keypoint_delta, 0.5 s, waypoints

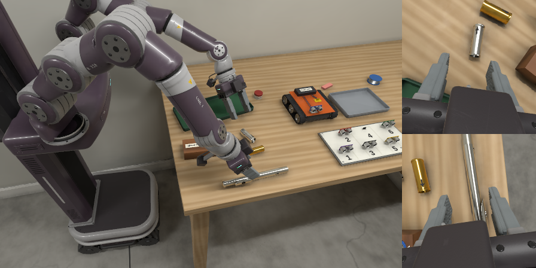R 146 622 444, 55 82 16, 27 0 -96, 55. L 142 612 673, 39 78 -49, -79 2 -61, 55. Camera 1505, 0 73 68, 100 0 0

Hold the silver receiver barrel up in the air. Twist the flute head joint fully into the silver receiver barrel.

R536519505502501491497501507 L515527461505499504493499494
